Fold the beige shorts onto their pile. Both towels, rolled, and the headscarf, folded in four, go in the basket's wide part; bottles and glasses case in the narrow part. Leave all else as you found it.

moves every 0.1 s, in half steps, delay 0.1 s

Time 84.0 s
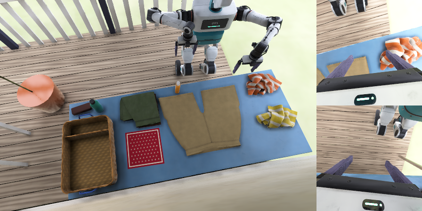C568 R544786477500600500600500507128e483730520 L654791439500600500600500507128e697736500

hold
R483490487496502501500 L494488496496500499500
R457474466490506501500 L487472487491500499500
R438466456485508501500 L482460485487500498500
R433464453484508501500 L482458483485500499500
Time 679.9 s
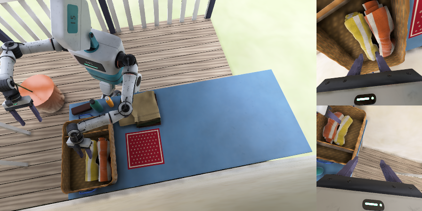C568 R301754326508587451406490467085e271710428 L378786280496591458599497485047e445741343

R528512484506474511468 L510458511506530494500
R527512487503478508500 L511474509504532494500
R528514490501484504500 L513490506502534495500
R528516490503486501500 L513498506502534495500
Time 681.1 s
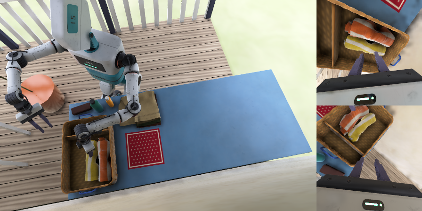C568 R320764319519590462428487432042e280714413 L385777285480594474559490420042e457737344

R529514492502486499500 L513496508501534496500
R531510492499486498500 L513498508501536496500
R533510493497484499500 L513502508499536496500
R534508495497484499500 L513500508497536499500
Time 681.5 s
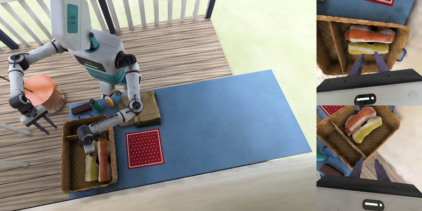C568 R327767317523591465436487424042e283716409 L388777287477595479535488407042e461737344

R532506495497486499500 L515500507497536499500
R533508493495486498500 L513500508497536499500
R533508493495486498500 L515500507497536499500
R532506495497486497500 L516500509497536499500
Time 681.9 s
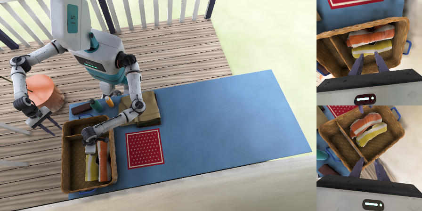C568 R334768316528589465445485418042e285718407 L391776289473595484508486401042e464738345

R534506495497484499500 L516502509497536499500
R534508495496484499500 L516502509497536499500
R532508493495486498500 L516500509497538499500
R532506493497486497500 L514498510497538499500
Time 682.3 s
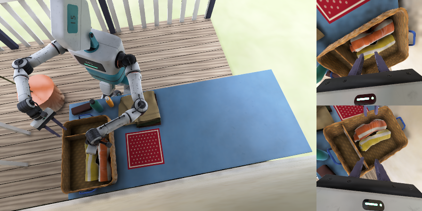C568 R342770315533588466454484413042e287720404 L395777291470595490480484403042e467738346

R532506493497486499500 L513500508497534499500
R520504497 L510502503499520498500
hold
L498498501
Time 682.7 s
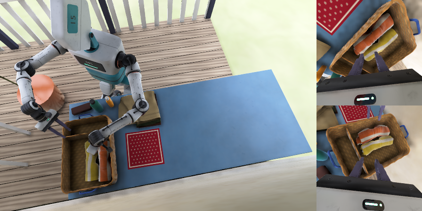C568 R347771314537587468461483409042e289721403 L397777292470595496461483410042e467738346

hold
B500500501
B500500507
B500500519
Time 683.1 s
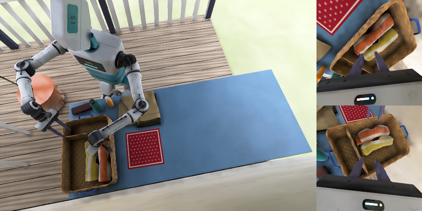C568 R347771314537587468461483409042e290721402 L397777292470595495461483409042e468738346

R502500499 L502500499 B500500533
L504500501 B500500546
R504500499500498500500 L504500501 B500500556
B500500564
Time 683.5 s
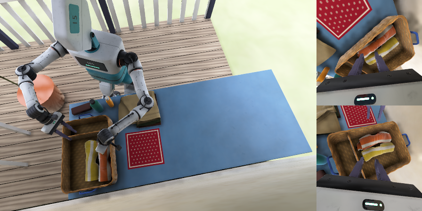C568 R364771309540587472472483406042e298721388 L416777294471595492472483406042e482738357

L502500499 B500500569
B500500573
R502500499 B500500574
L501500502 B500500571
